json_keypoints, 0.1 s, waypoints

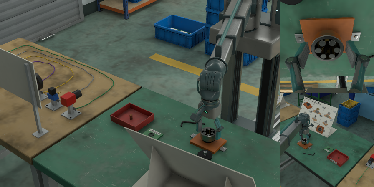R 810 295 51, 0 0 -100, 0 -100 0, 72. Base. Camera 1977 998 1077, -63 -56 -53, -64 76 -4
{"arm": {"points": [810.3, 295.0, 170.6, 809.9, 340.9, 50.7, 809.9, 249.4, 50.6]}, "base": [0.0, 0.0, 0.000]}

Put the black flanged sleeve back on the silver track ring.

{"arm": {"points": [809.3, 295.7, 171.4, 809.8, 342.0, 51.2, 809.6, 248.4, 51.6]}, "base": [-0.3, 0.0, 0.000]}
